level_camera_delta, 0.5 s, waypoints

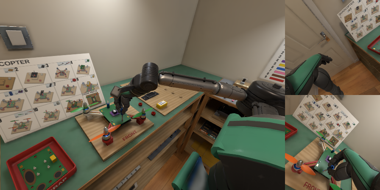R -53 320 385, -1 100 5, -70 -4 71, 3, tips 15 37 124, 24 55 126, 6 57 125, -10 43 56, -22 42 51. L -463 216 -38, -1 100 1, 71 1 -71, 96, tips 15 12 123, 21 -106 124, 4 -106 125, -13 -107 122, -28 -104 102. Base. Head -46 26. Camera 1302, 5 52 85, 99 -10 0

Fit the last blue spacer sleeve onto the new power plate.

R500507500500500500497t501514495i498491497m500492496r500500500l501499500 L500500500 B500500500 E501500
